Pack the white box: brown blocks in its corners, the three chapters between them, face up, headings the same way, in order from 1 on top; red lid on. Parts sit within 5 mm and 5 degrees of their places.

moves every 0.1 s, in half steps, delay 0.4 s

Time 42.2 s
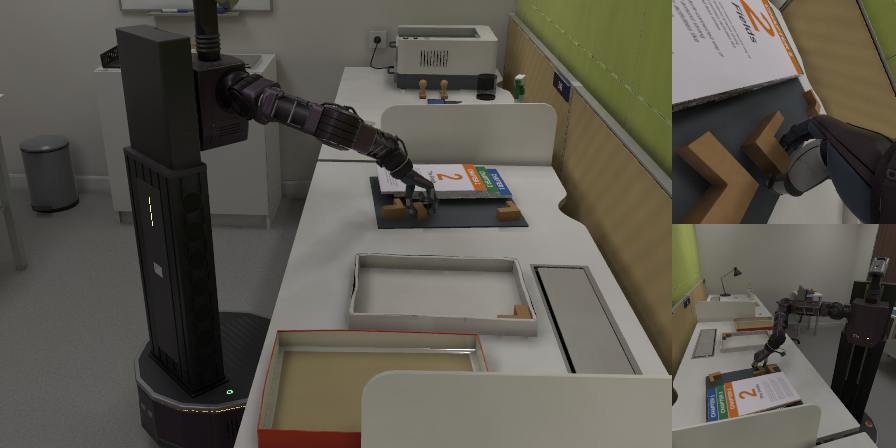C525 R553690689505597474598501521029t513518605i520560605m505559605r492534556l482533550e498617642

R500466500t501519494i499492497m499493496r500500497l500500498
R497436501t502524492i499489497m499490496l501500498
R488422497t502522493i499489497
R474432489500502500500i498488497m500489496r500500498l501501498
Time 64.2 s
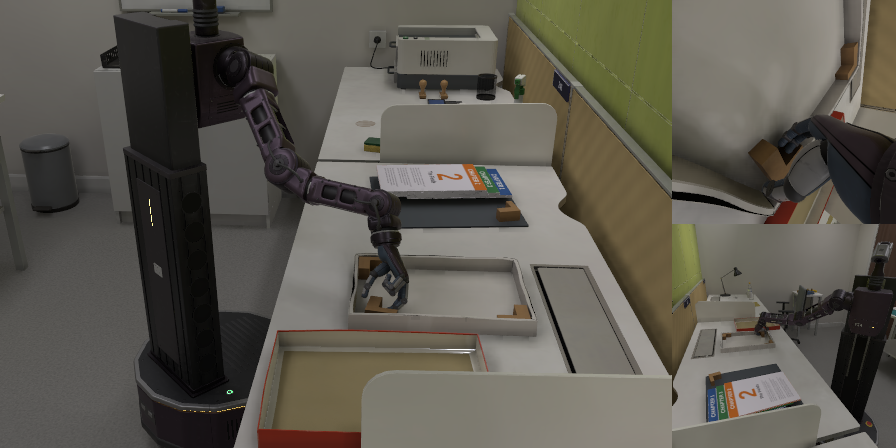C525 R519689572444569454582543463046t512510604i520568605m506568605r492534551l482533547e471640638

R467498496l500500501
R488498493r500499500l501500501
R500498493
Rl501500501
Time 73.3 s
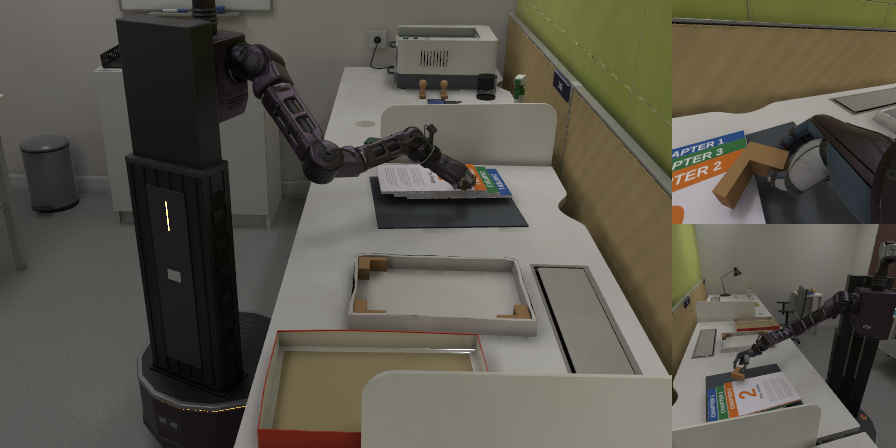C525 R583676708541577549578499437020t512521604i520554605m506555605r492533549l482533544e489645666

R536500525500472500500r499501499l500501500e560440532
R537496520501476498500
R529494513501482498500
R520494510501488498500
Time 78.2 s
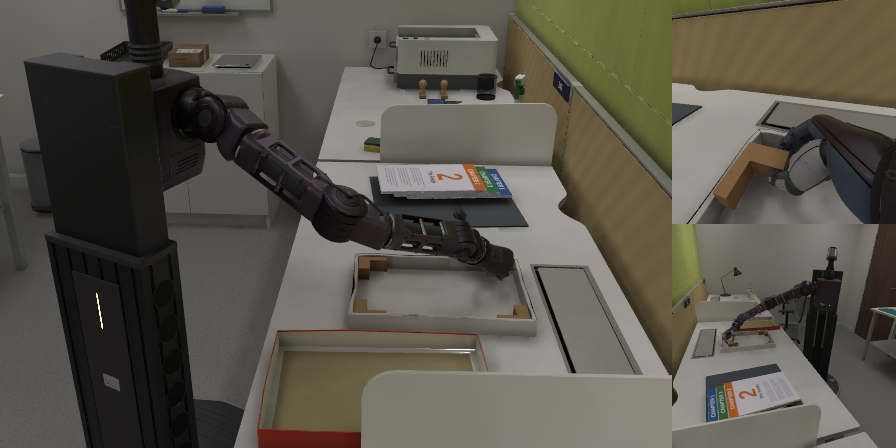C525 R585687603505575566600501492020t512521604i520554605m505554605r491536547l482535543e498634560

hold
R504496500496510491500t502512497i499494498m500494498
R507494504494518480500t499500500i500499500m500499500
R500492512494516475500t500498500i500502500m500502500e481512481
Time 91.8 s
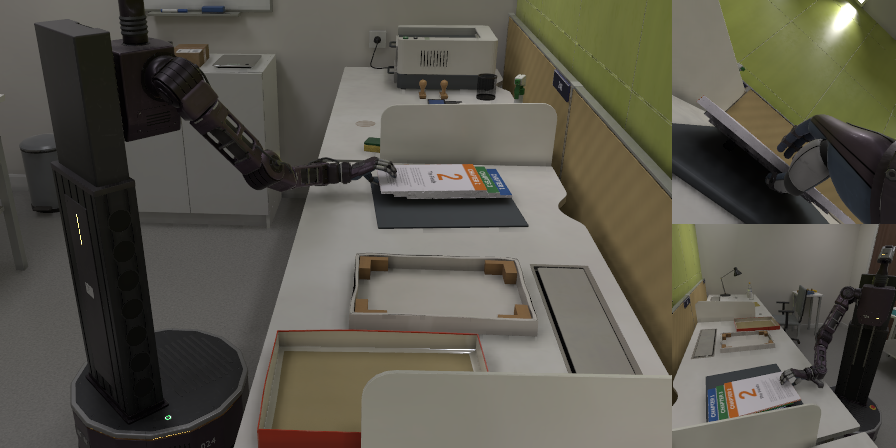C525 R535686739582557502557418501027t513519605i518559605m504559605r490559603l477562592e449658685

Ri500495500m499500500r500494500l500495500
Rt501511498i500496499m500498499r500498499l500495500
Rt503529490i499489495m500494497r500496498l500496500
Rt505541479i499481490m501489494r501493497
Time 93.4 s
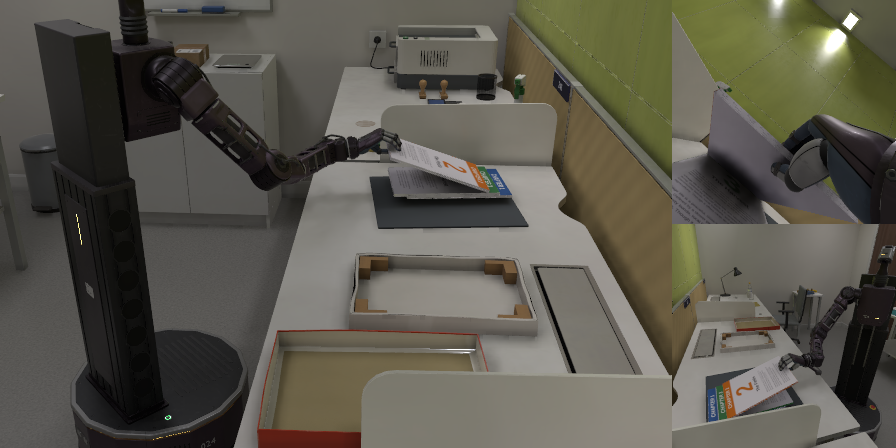C525 R541661740588548506547412509002t514532602i516547604m503546603r490545601l477547592e456655677

R498406492496490491500
R459432475499484494500
R425464458500476496500e493498394
R406492446502470497500t498530482r500497499l501499500e482498373
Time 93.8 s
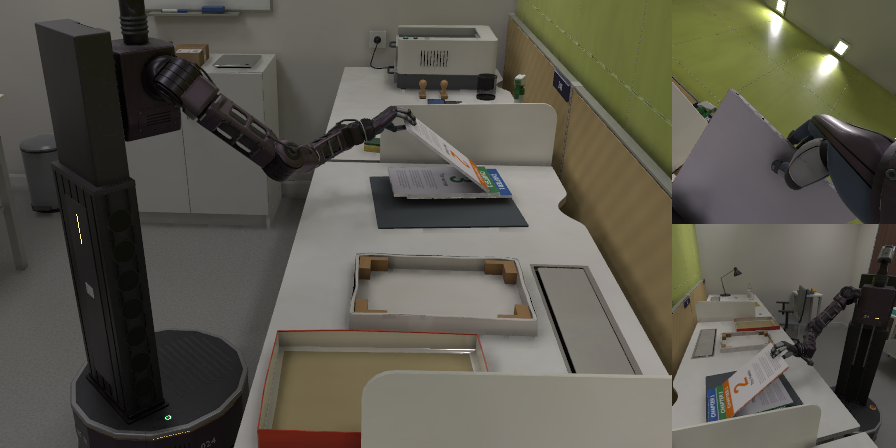C525 R551643740593535513533407518000t515534602i518548606m501546604r490545601l476545592e464647674

R402502446501468498500e475488374
R401508448501466498500e472480379
R401508448501466498500t498529483m497488492l502499499e467470386
R399508447502466497500e467458390
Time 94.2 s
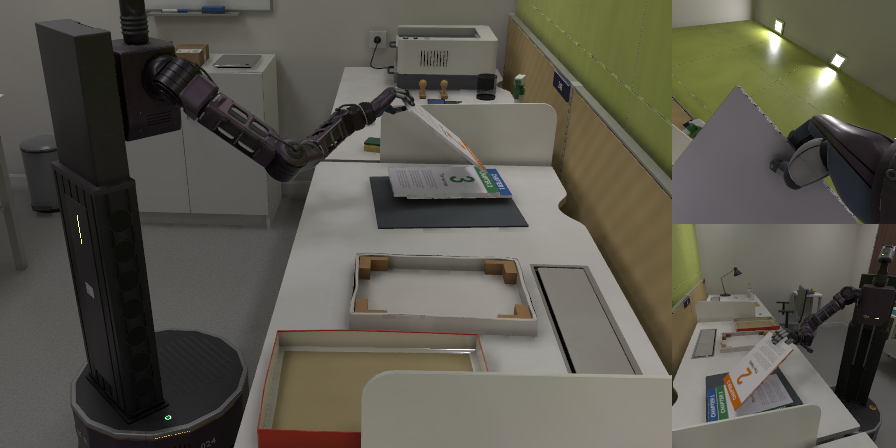C525 R546630736592532523527407523001t517533602i518548605m507545605r490544600l477543591e465644662

R403506447502468497500
R410506451502470497500
R420506458501474498500t497529484i498474485m502489494
R442504471501480498500
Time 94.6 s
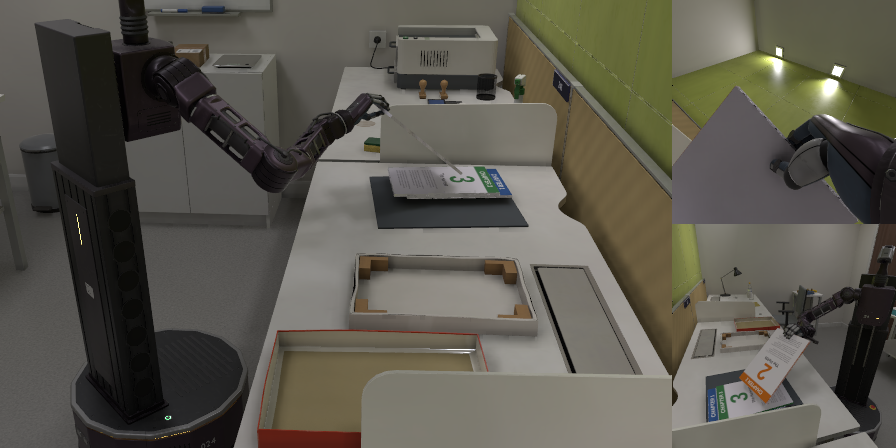C525 R526632726584533543522407528001t516533602i518548605m506545605r490544600l477544592e460640637

R465502485501488498500
R484500495t496530483m497488492r500497499l500499500
R494498499
R498498499502500497500
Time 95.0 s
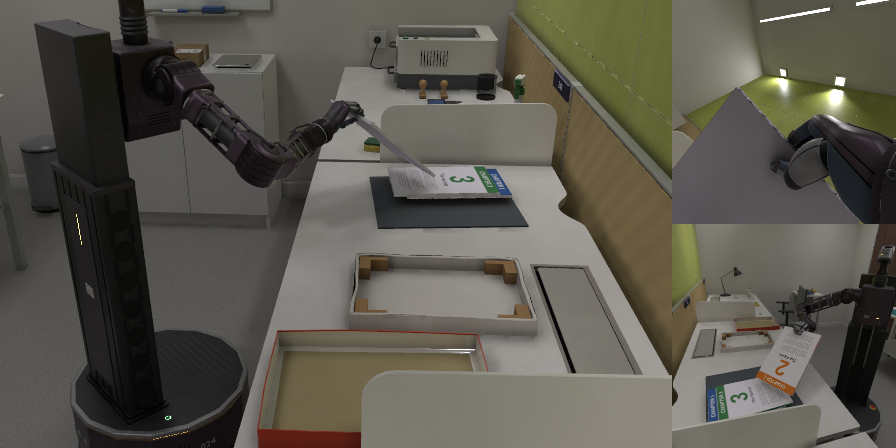C525 R508633717574532559516406532001t516533602i518548605m504545604r490544600l478544591e455628620

Rl501498499
hold
hold
R497496501502500497500 B498500496
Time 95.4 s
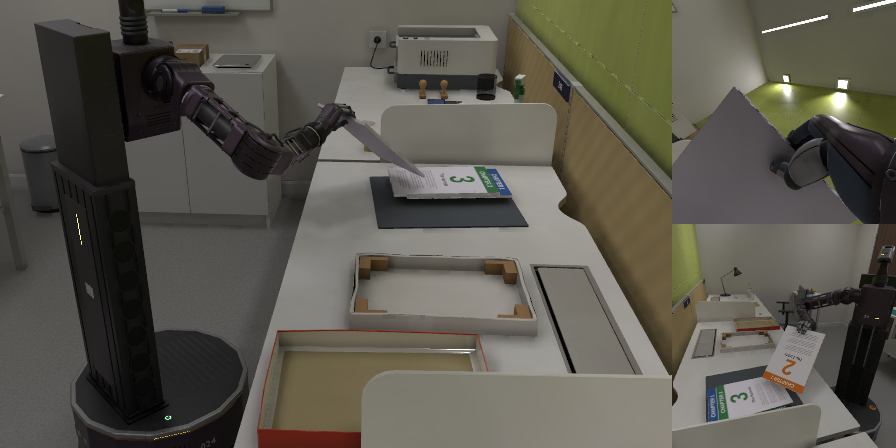C525 R504634715570533563514407533001t516533602i518547605m507545605r490544601l478544592e454624616

Rt495529483m497487492r501496499l502499499 B491500484
B482501466
B472502450
Rl500500499 B466503439
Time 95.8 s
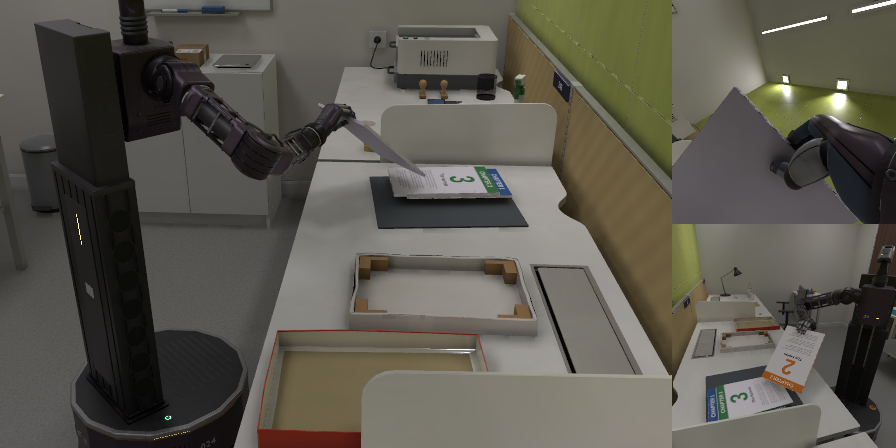C525 R504634715571532563514406533001t516533602i518547605m507545604r490543601l478544591e454624616

B463504432
B463504431
B466504436
R500498504 B472503447
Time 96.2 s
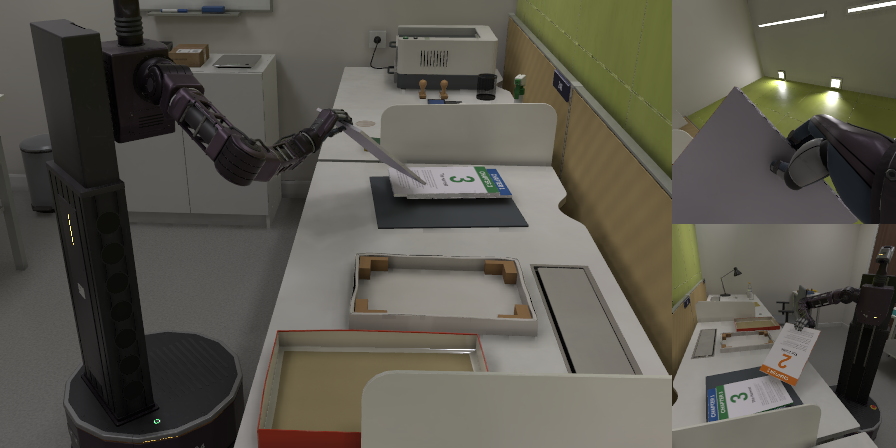C525 R501634699576532557516406531001t515532602i518547605m506545604r490543601l479544591e442624605

B480502461
B489500479
hold
hold
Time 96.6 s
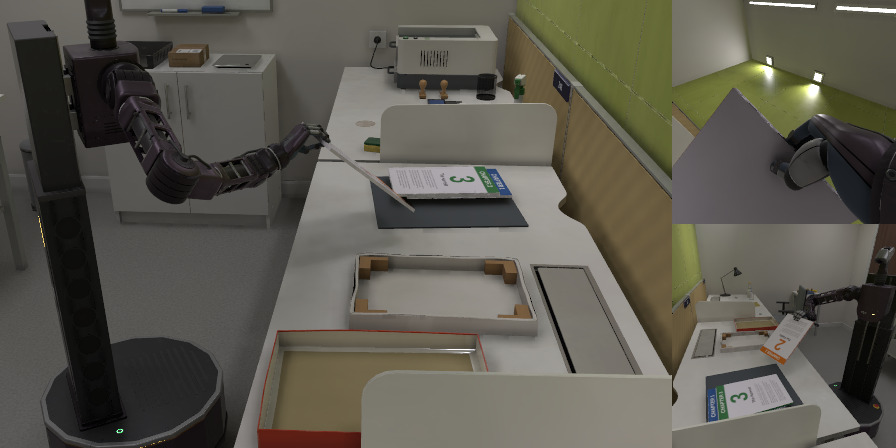C525 R487633663585532541521406527001t515532602i518547605m506545604r490543601l478545590e412624583

hold
hold
R494496501502500497500
R496496502m498486491r500495498l501500500
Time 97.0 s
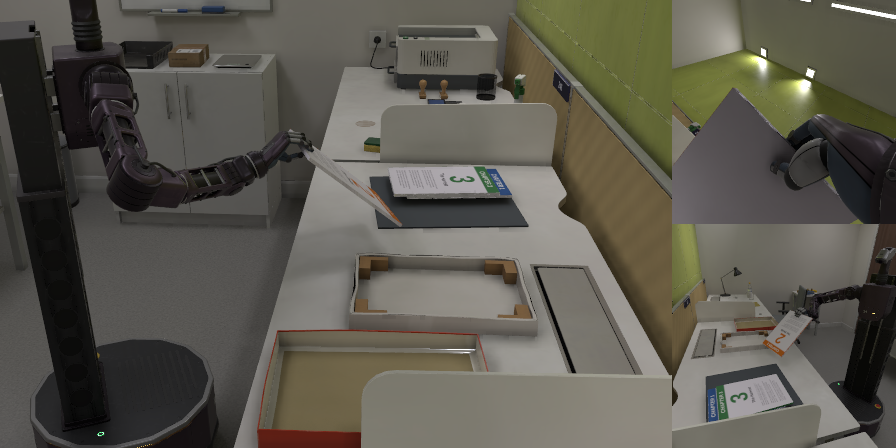C525 R480633651588532535523406526001t515532602i518547605m506545604r490543601l478545590e399624576

hold
hold
Rt496529484m500488493r501494497l499500500
hold
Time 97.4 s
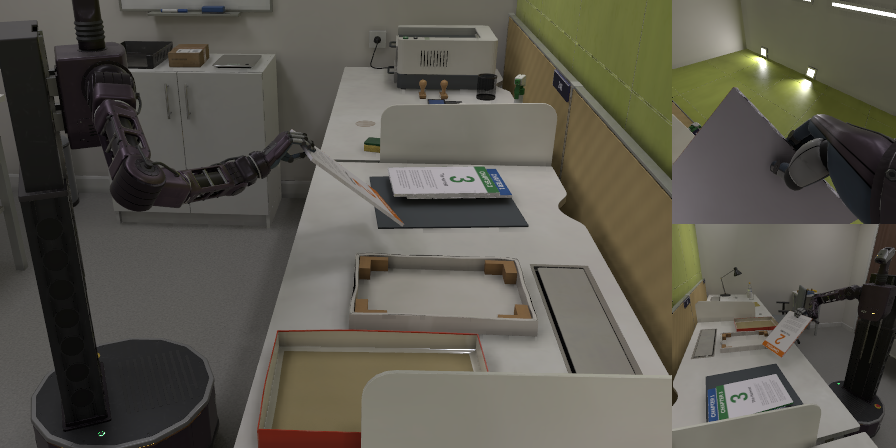C525 R481634652588531535523406526001t515532602i518547605m506545604r490543601l478545590e400624577

hold
R498520503498502499500
R497554505496506502500
R497576505496506502500
R497574505497504501500i497474484m501489492r502493497
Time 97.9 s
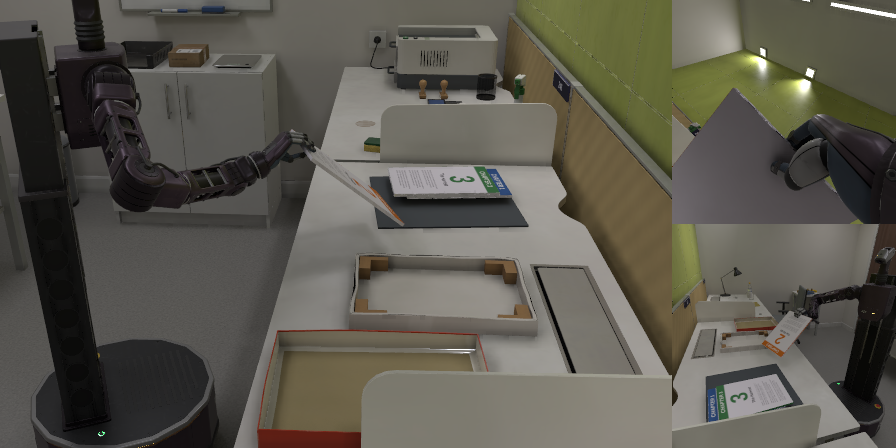C525 R481634652588531535523406525001t514532602i518547605m504545605r489543601l478546591e400625577

R483568501501504498500
R464572494507506497500m502490494r501494497
R447584491509508496500m503492495r500495498
R444592488512508496500m502491494
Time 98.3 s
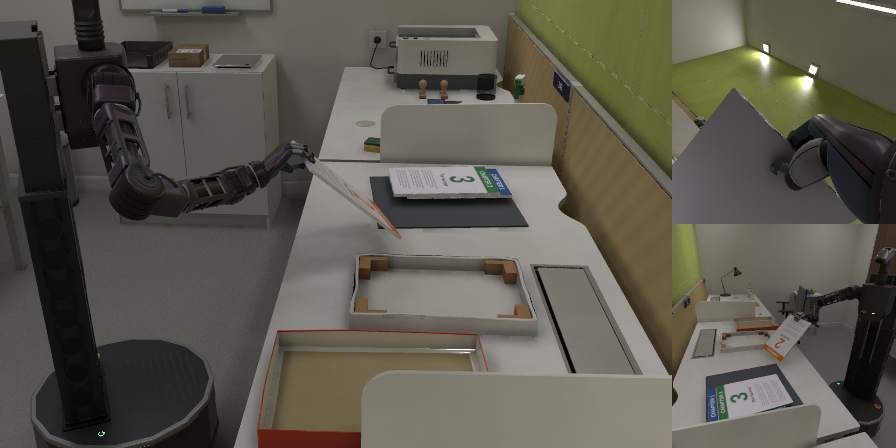C525 R481643652589534532526407526001t514532602i518547605m504545605r489543601l478546591e398631579

R450600490512510496500t497530483i497475485m500489493
R459604494512510496500t497531482r501494497
R467608496512508496500
R474608496512508496500t499533481i498478486m502493496
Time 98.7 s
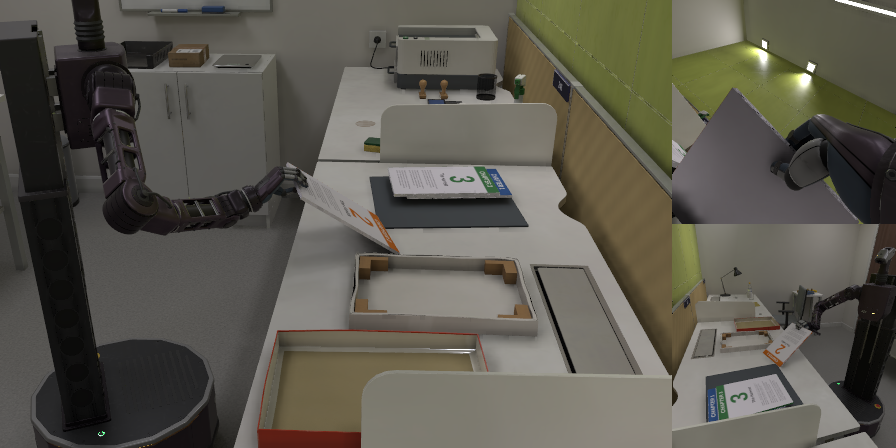C525 R475658651590532530526406522001t514532603i518547605m504545604r490542601l478546591e392640583

R482600498509508496500
R490584501508508498500
R494556501
R497526501t500536479i498481488r501495498
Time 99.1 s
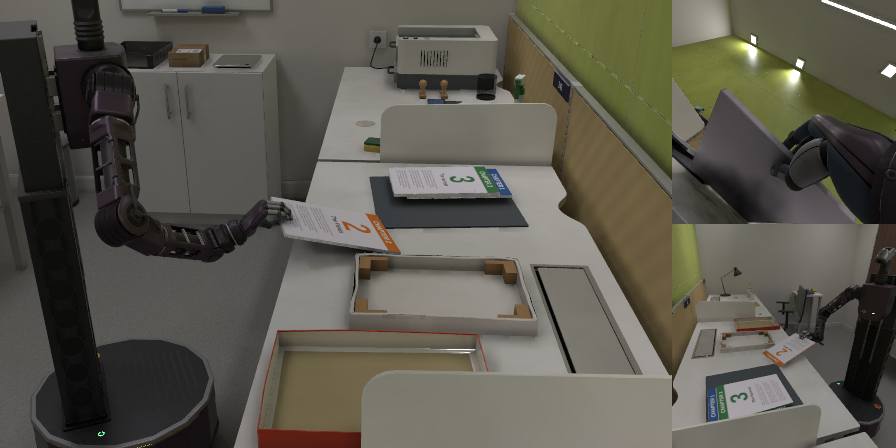C525 R466678649593527526524404513001t513529603i518544604m502543603r490542601l478546591e385652590

hold
hold
R499502502500500504500t499526488i498486493m500494497r500496498
Rt499508497i499496498m500498499r500499499
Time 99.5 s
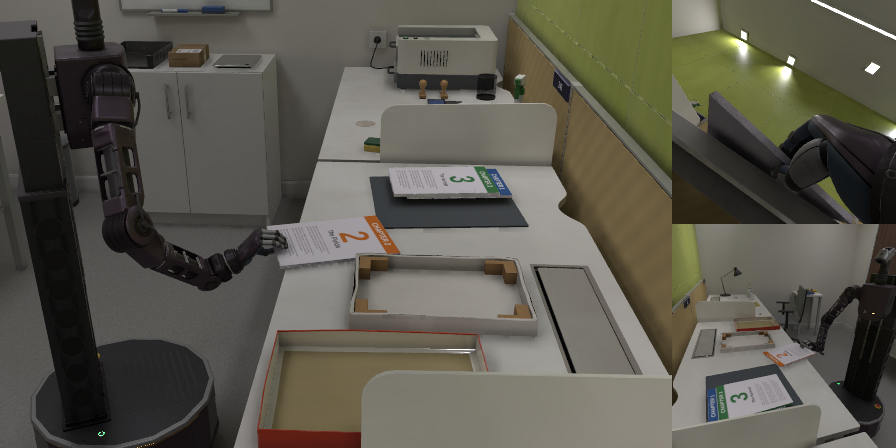C525 R464695648594523524522403506002t512528604i517543603m503543603r490542601l478546591e384661602

Rt500499500i500501500m500501500r500501500l500501500
Rt500497500i500504500m500504500r500503500l500504500
R500500500t500496499i500506500m500506500r500505500l500506500
Rt501492500i500513501m500512501r499517501l499511501
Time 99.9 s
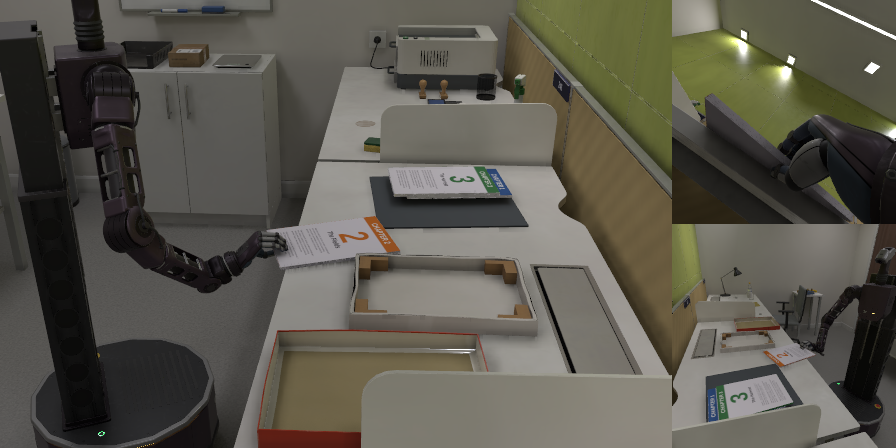C525 R464695648594523524522403506003t511528604i518543603m503544603r490543602l478546591e384662602

Rt501494501i500511502m500510502r500513500l500510501
Rt501497501m500507502r500508500l500508501
Ri500503501l500504500
Rt500501500
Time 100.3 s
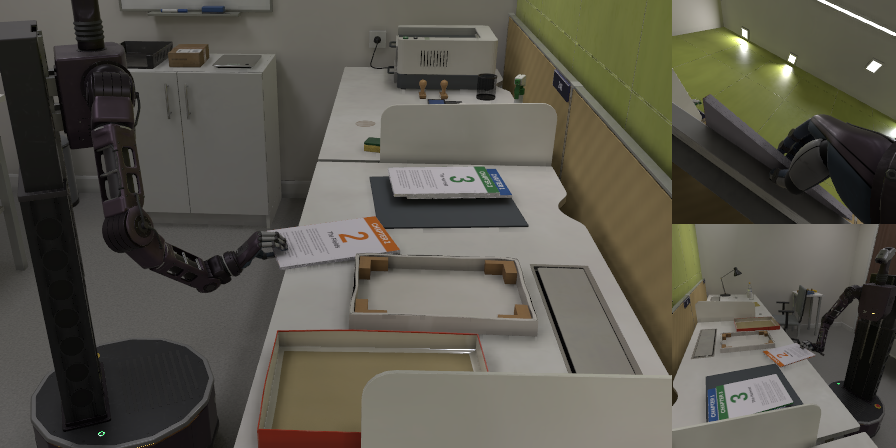C525 R464696648594524524523403506012t512524603i518548603m503549603r490548602l478551591e384662602

Rm500501500
R499500502
R491502499
R465500492
R442494487498500503500e452490475
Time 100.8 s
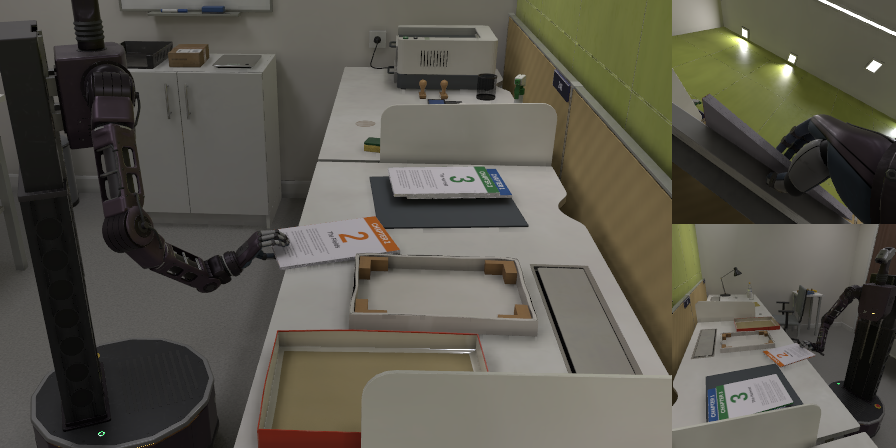C525 R464696648594524524524403506026t512519604i518558605m503558605r490559602l477561592e384661602

R445474487497500512500
R464452489493502522500
R484434495493500531500
R493426500491500534500
R496424502492500535500
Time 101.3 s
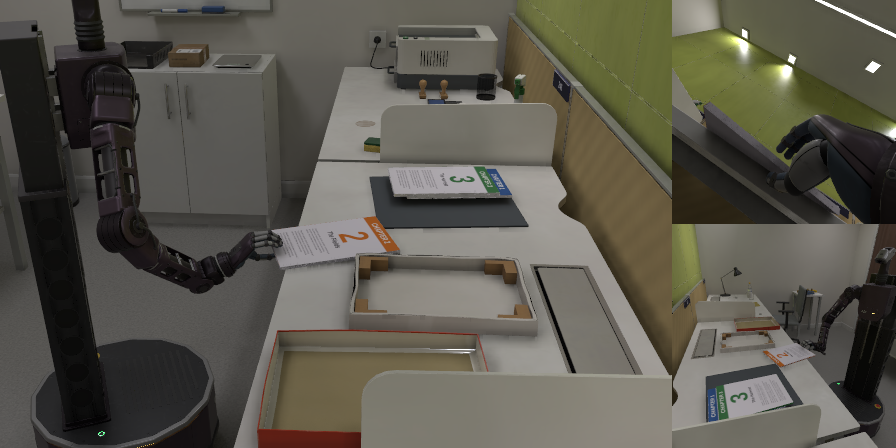C525 R458696646594525524524403506026t512520604i518558605m503559605r490559602l477561592e380660599

R495430504492500532500
R495456504495498520500
R498482503
hold
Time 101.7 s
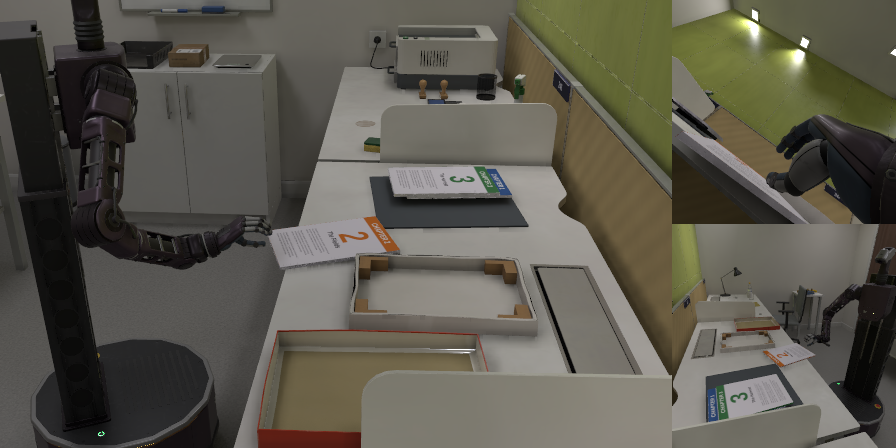C525 R453685645587544521543410510026t512520604i518558605m503559605r490559602l477561592e373650586

hold
hold
hold
R501500503
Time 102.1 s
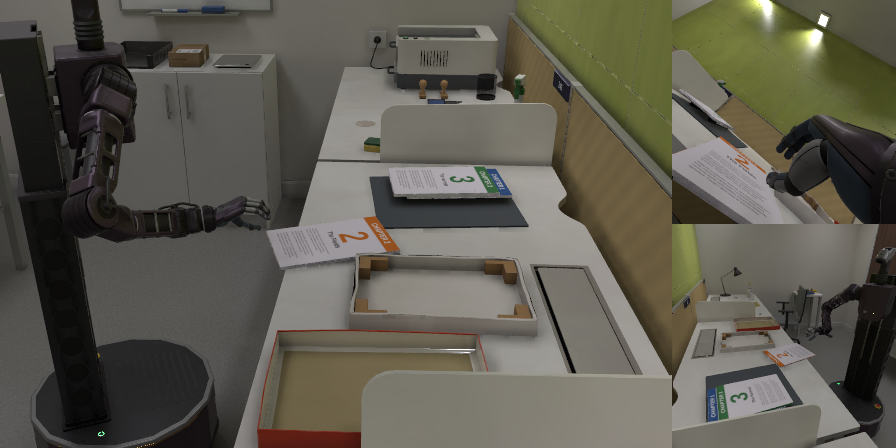C525 R451676645579558520556418514026t512520604i518558605m503559605r490559602l477561592e374641580

R502500504
hold
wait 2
B503500505
B510500518
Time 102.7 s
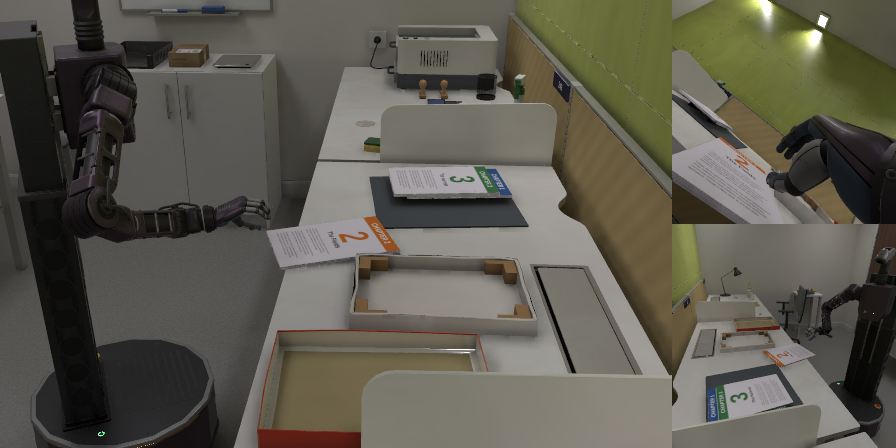C525 R452676645580557520555418514026t512520604i518558605m503559605r490559602l477561592e374642580

B519501536
B528501552
B535502563
B538502569
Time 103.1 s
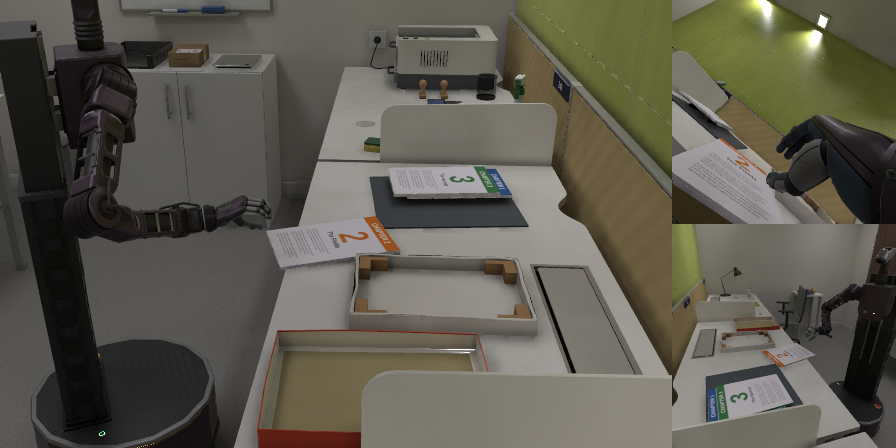C525 R452676646580557521555418514026t512520604i518558605m503559605r490559602l477561592e374642580

B537503568
B533502562
B527502550
B518501535
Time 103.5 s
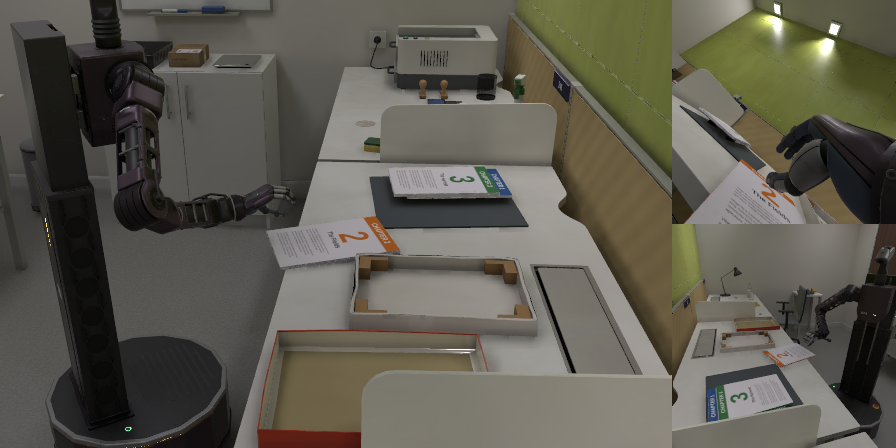C525 R467676669575557533552418523026t512520604i518558605m503559605r490559602l477561592e396642590

B509500517
hold
hold
hold
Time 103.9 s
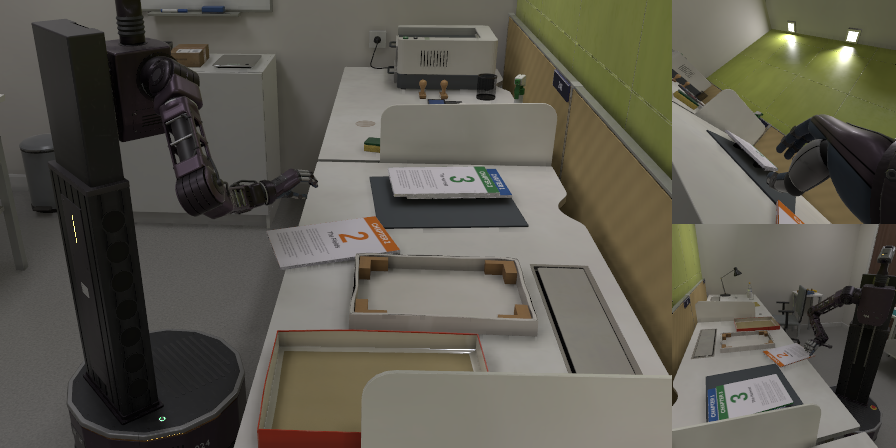C525 R478676697569557545548418531026t512520604i518558605m503559605r490559602l477561592e423642608

hold
hold
R537498532500514500500
R572496562500526500500
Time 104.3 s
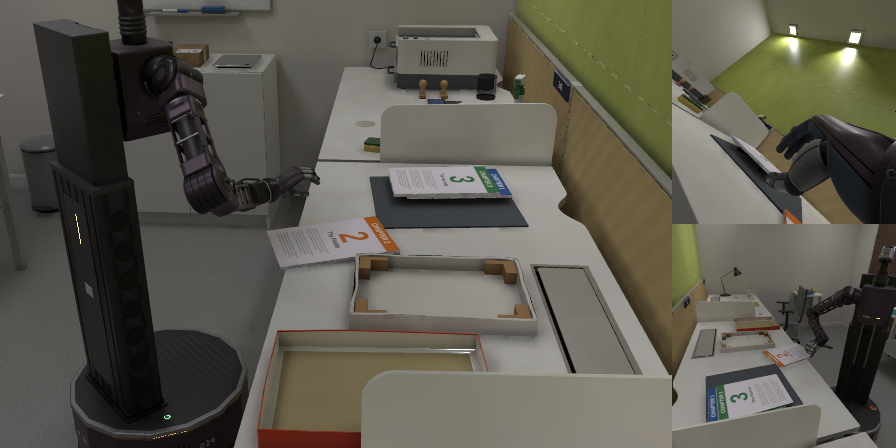C525 R478676699568557546547418532026t512520604i518558605m503559605r490559602l477561592e427642611

R593494581500532500500e517592602
R595494585499534502500e529580617
R594492584499534502500e534568627
R595492582500534500500e535554637
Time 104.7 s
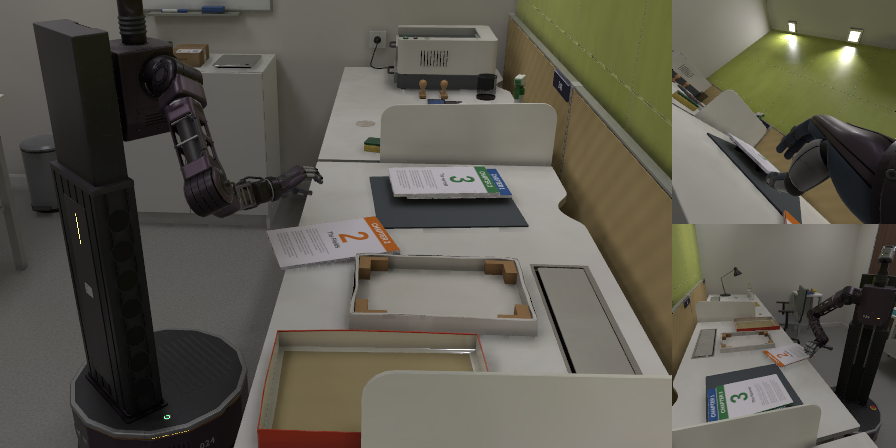C525 R483676702571557542549418529026t512520604i518558605m503559605r490559602l477561592e427644613

R595492582500534500500e537540645
R595494582499534502500e539522649
R590498579499530502500
R583506571500528500500
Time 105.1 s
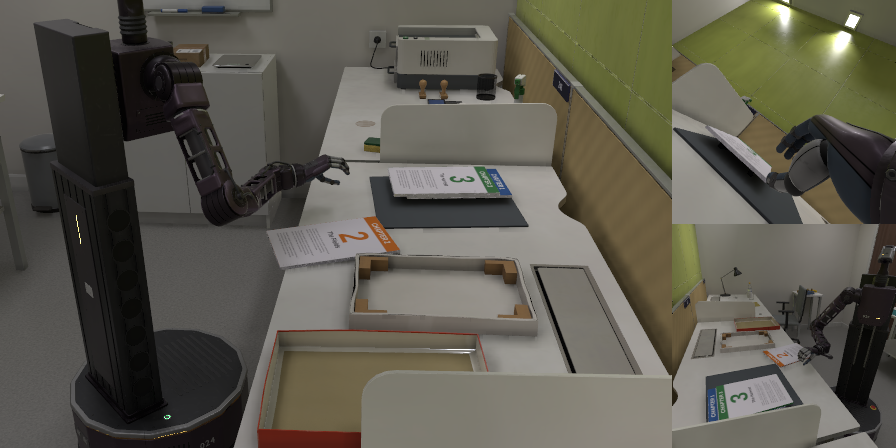C525 R502674717578557525554418517026t512520604i518558605m503559605r490559602l477561592e431661635

R563520546500520500500
R541534525
R524534508
R512524503500502500500
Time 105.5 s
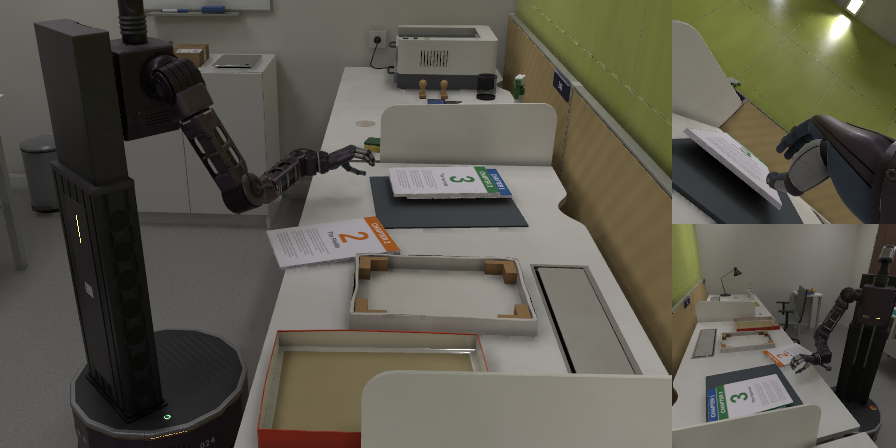C525 R521674732582557508557418505026t512520604i518558605m503559605r490559602l477561592e439666664

R506512501
hold
hold
R497498501
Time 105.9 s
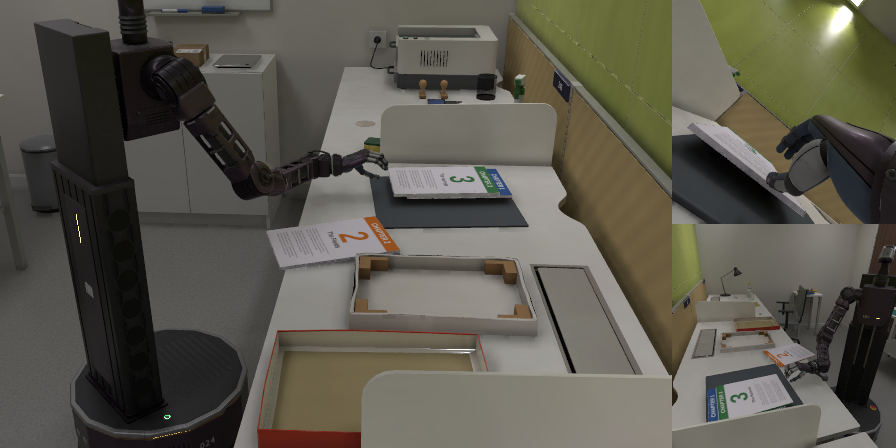C525 R529680737582557502557418501026t512520604i518558605m503559605r490559602l477561592e443663678

hold
hold
R497498501
R496498500
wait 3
R507520507
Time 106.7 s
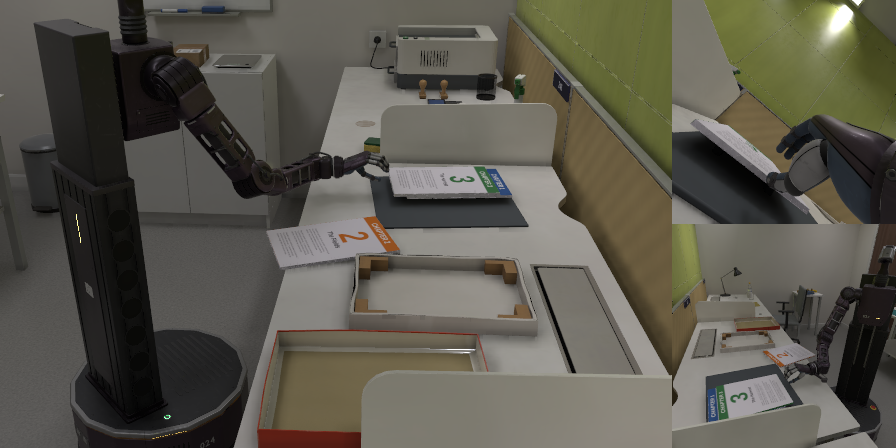C525 R530681737582557502557418501026t512520604i518558605m503559605r490559602l477561592e443663680

R518538513
R531538515
R539524510
R545510504
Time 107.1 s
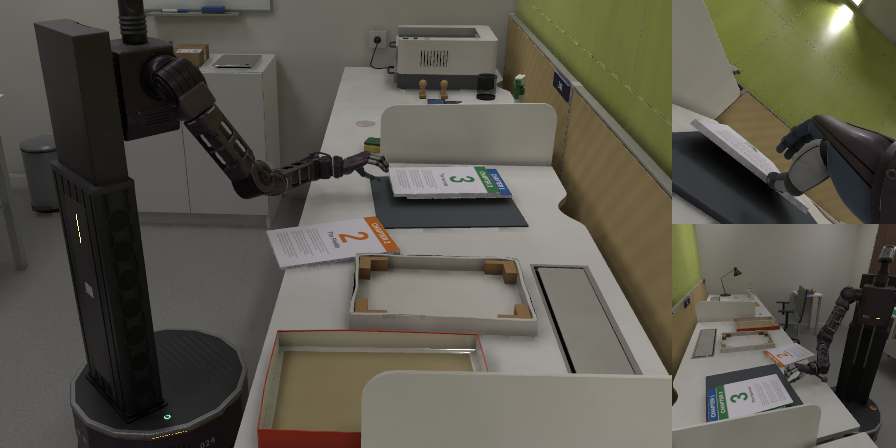C525 R529681737582557502557418501026t512520604i518558605m503559605r490559602l477561592e443663680

R545504504
R537500502
R525498501
R512498500
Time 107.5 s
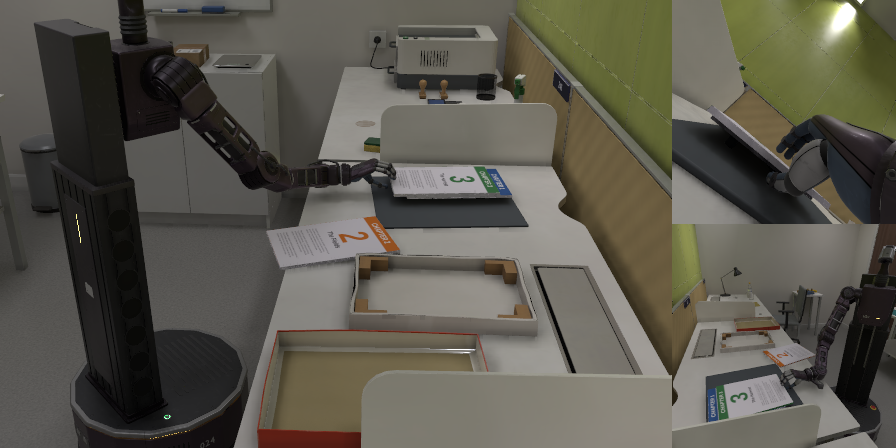C525 R536688739582557502557418501026t512520604i518558605m503559605r490559602l477561592e446659687

hold
hold
hold
Rt500505500i499495500m500495500r500495500l500495500
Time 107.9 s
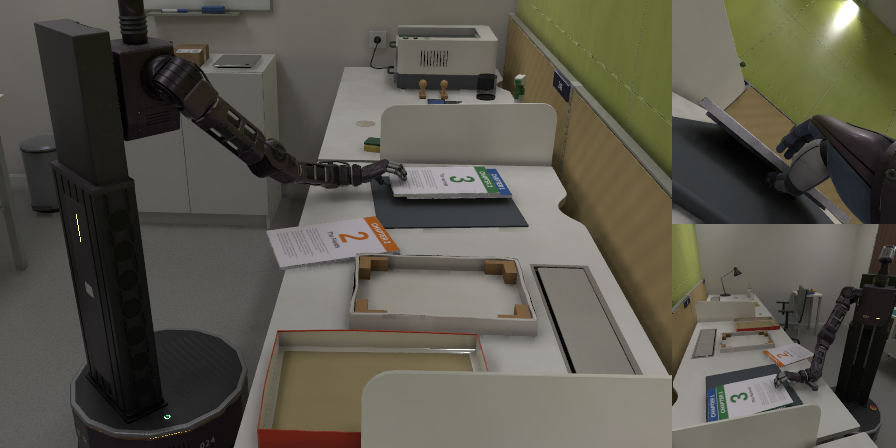C525 R543688739582557502557418501026t512520604i518558605m503559605r490559602l477561592e451653694

hold
Rt500505500i500494500m500495500r500495500l500495500
Rt500499500i500494500m500495500r500495500l500495500
Ri500494500m500495500r500495500l500495500
Rt500501500i500498500m500499500r500494500l500494500
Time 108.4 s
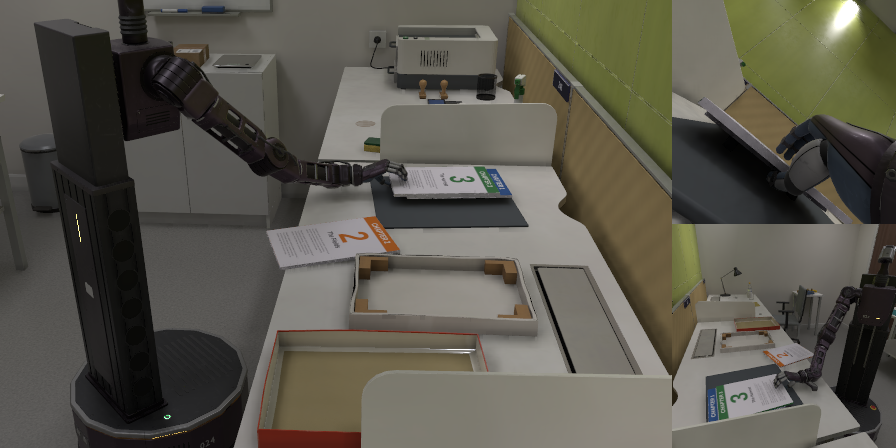C525 R543688739582558502558418501022t512522604i518556606m503556605r490556602l477558592e452653694

Rt502519494i500492496m501497498
Rt504535485i499484492m501493496r500497500l500497500
Rt506542476i499478489m501489495r501493497
Rt505537479m500487494r501490496
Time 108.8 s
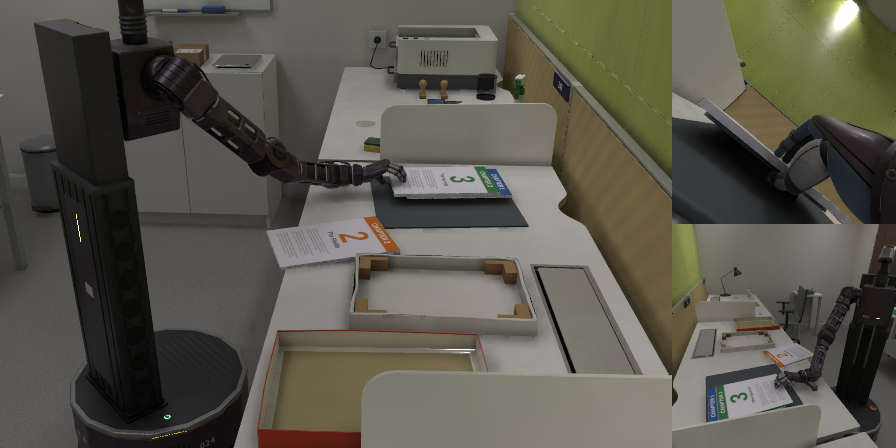C525 R543688739582557502557418501018t512520605i518551606m503551606r490550602l477552592e452653694

R504484500499498502500t504532482i499477488m500486493r501489495
R509452501498496499500
R513422498498494496500t504531483
R515406498498492496500
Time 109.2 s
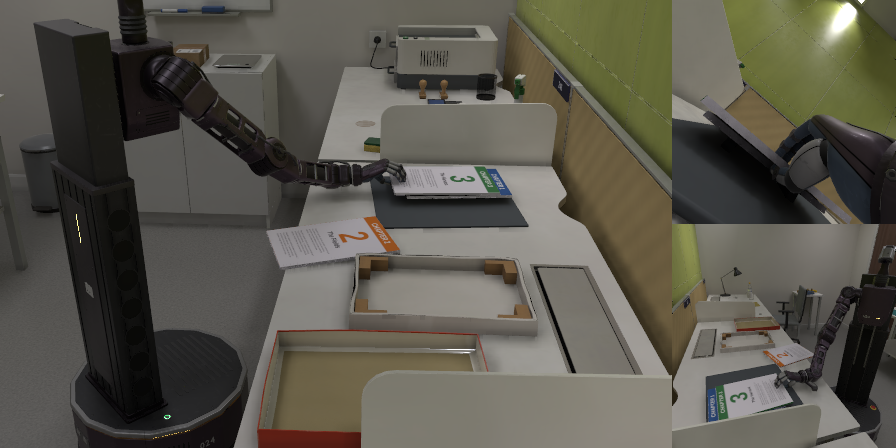C525 R543687739583556501556417501009t513530602i517551605m504553605r489551603l477548592e452653694

R521404501497492493500
R527402502496490488500t504531482i498481491m502492497
R535404501493490484500t504533481i498479490m502491497l500498500
R540404499493488481500
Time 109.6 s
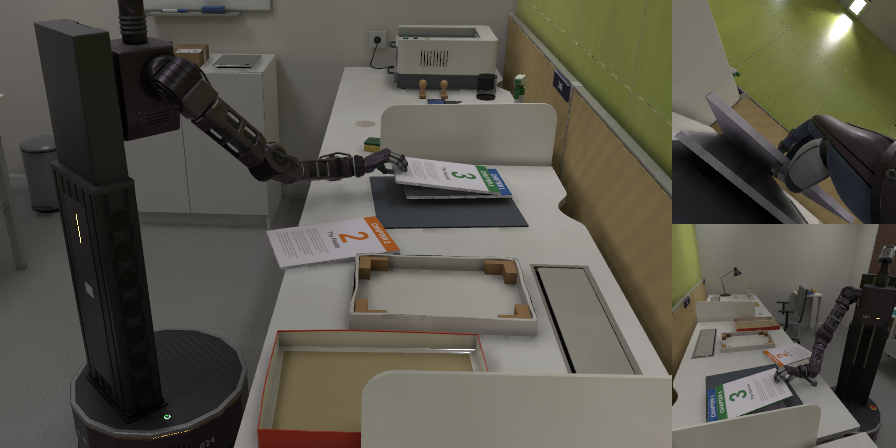C525 R545677739585552503552415505004t513531602i518548604m502549603r490547601l477548592e452654689

R545408500492486479500t503531482i498476488m500490495l500498500
R549406500493484474500
R538404495495486478500t502529483i498474486m500489494r501493497
R514398490497492486500l501497499
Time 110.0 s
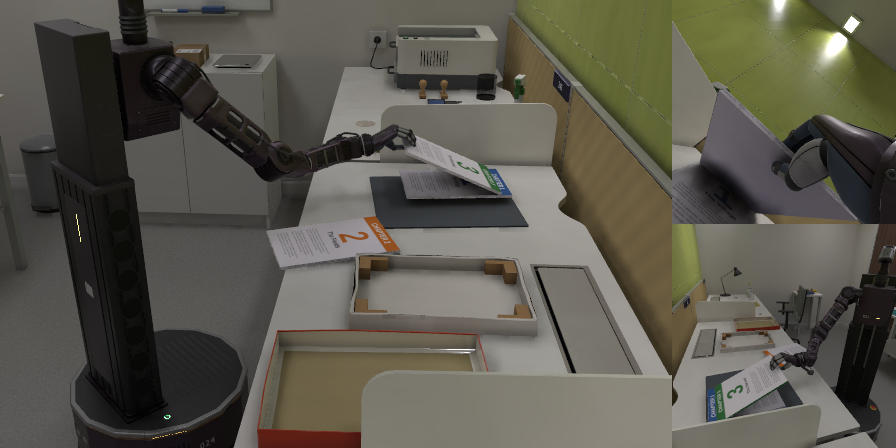C525 R552658740589545507545411512002t514533602i517548605m504547604r490546601l477547592e457652683

R477414472501498494500e507500448
R445446449505504496500e489522423
R423480431507506497500
R415494421509506496500t499528484i498473485r501494497
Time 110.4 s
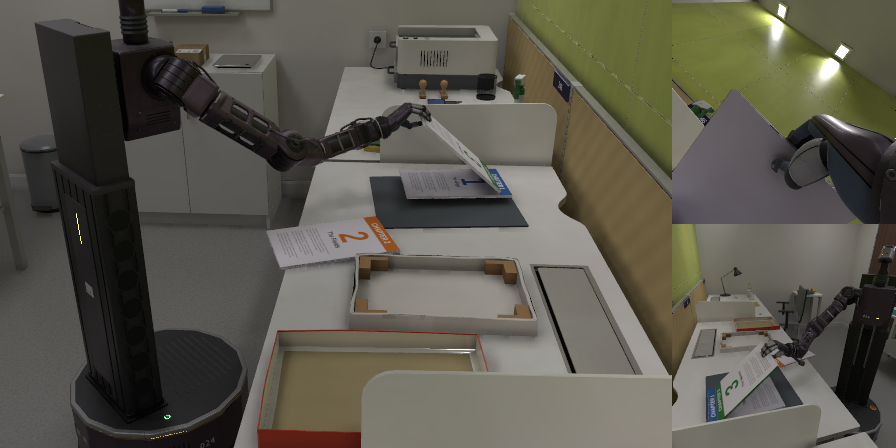C525 R561640739593534514531407520001t515535601i518549606m503547604r490545601l477546592e464644681

R413498420509506496500
R413498420509508496500e458522408
R418500423509508496500e460512414
R422500428509508496500
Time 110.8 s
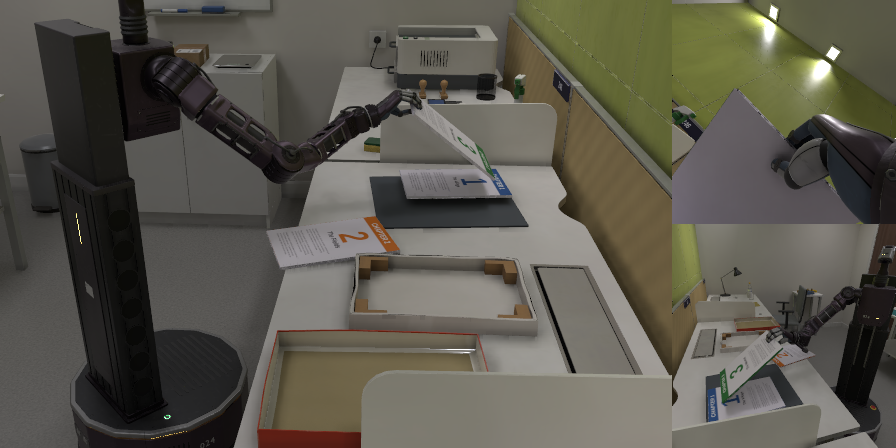C525 R550631729594532513530406516001t516535601i518549606m504546604r490544601l477544591e463647667

R439500443507506497500
R459498463t498527484i499472484l502499500
R479498480502502497500
hold
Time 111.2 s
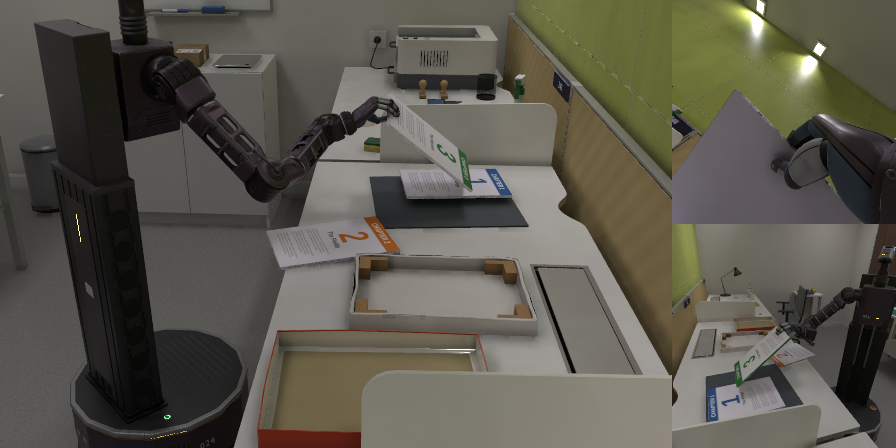C525 R534631714594531512530405509001t515534602i517549606m504546604r490543601l477544591e455651649

hold
hold
R497496501500502496500t497527485l500499499
hold
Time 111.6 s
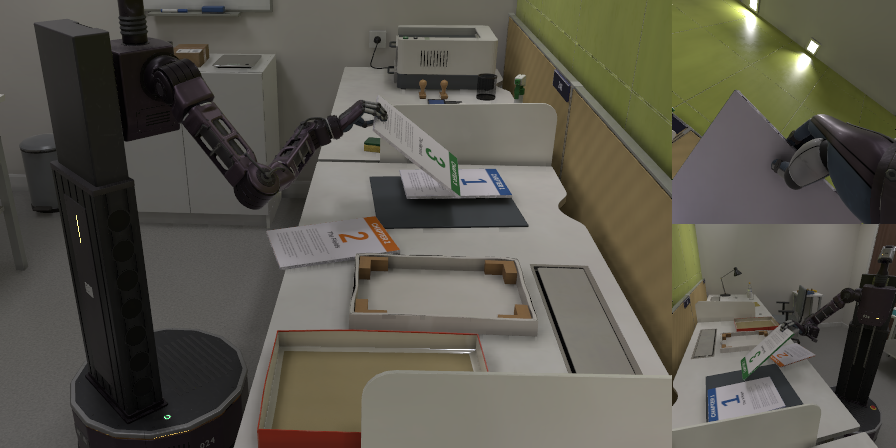C525 R527631707594531511530405507001t515534602i517549606m504546604r490543601l478544591e450652640

hold
hold
B497496500
B493490500
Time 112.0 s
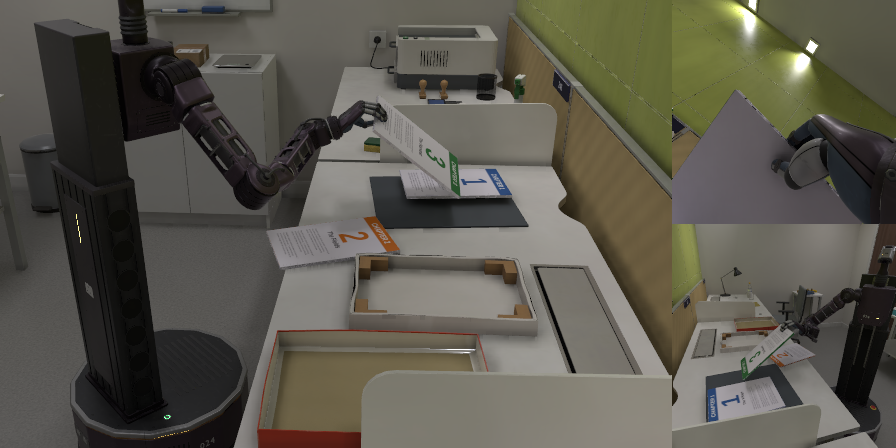C525 R527631707595530510530405506001t515534602i517549606m504546604r490543601l478544591e450652640

B487482500
B482476499
B477468499
B473462499
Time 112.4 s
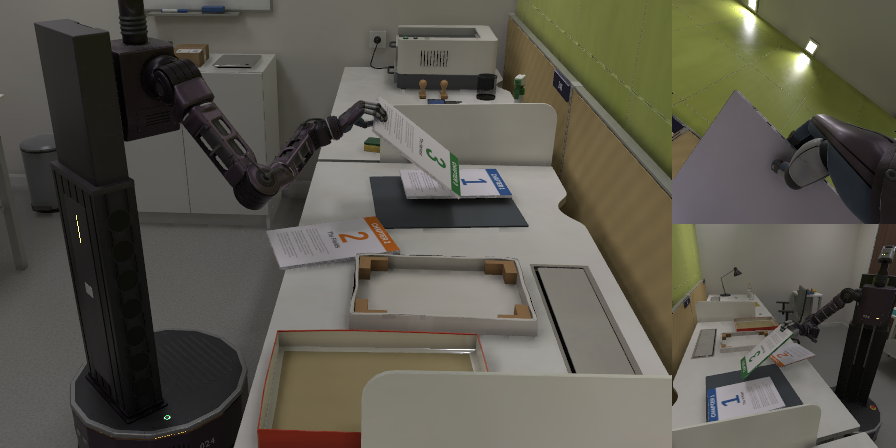C525 R527632707595530510530405506001t515534602i517549606m504546604r490543601l478544591e450652640

B468456499
B464452499
B462449499
R494496501500500496500t497527485i499472483r500495498l499500500 B460445499
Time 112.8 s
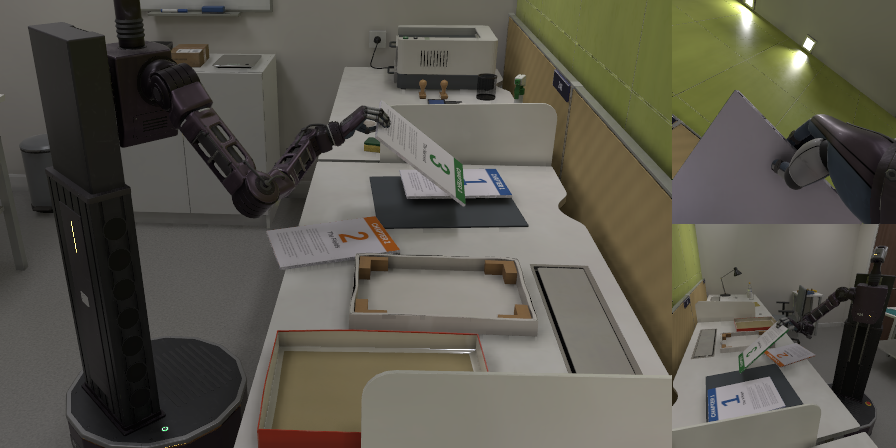C525 R529631692595530510530405506001t515534602i517549606m504546604r490543601l478544591e451652628

B459443499
B457440499
R497496498r501494497l501498500 B456440499
B457442499
